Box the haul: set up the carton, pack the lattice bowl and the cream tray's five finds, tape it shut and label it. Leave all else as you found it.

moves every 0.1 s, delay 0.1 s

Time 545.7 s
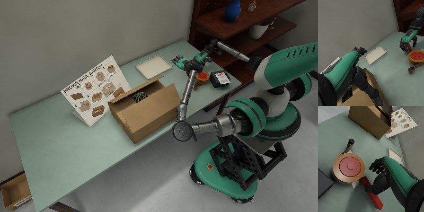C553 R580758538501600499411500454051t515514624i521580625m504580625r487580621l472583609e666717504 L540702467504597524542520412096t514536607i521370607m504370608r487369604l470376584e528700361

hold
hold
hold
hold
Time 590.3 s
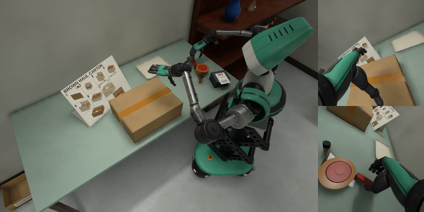C553 R578754566499600498403498476044t515517624i521576625m504576625r487577622l473579609e683697560 L506703452489598515578518440096t515536606i521370607m504370608r487369604l469375584e554682350

Ri500501500
hold
hold
hold
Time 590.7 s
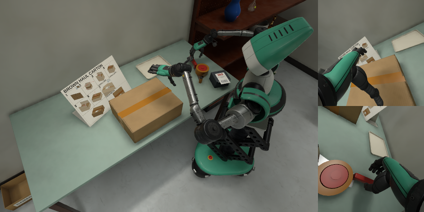C553 R578753567500600500401500484044t515517624i521576625m504576625r487577622l472579609e684697560 L506703452489598515578518440096t515536606i521370607m504370608r487369604l469375584e554682350

hold
R498517499500494500500
R497533498500489500500
R497539498500489499500
R498531500500493500500
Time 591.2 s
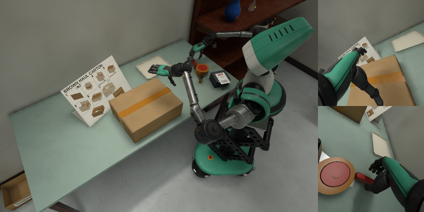C553 R577759566500600500403500477044t515517624i521576625m504576625r487577622l472579609e682699561 L506702452489598515578518440096t515536606i521370607m504370608r487369604l469375584e554682350

R499525500
R500521500t500503500i500497500m500497500r500497500l500498500
R500513500t500505500i500495500m500495500r500495500l500496500
Rt500505500i500495500r500495500l500496500
